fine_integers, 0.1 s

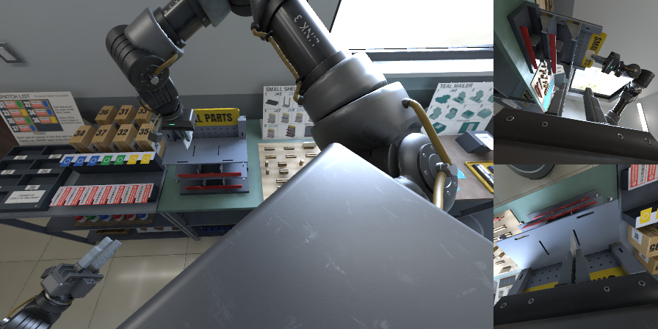R 544 -155 364, 14 -13 -98, 69 72 0, 3. L 416 183 276, 29 -96 0, 0 0 100, 30. Base. Head -41 56. Camera 104 -46 794, 42 -37 -83, -65 -76 0
54391,-15524,36386,11040,27430,-1017,273,41565,18313,27585,15609,2284,2286,2992,0,0,0,-7138,9735

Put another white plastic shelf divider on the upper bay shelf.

54314,-15287,32389,9876,27860,-1046,0,41561,18280,27587,15607,2281,2283,2992,2,-4,0,-7136,9735
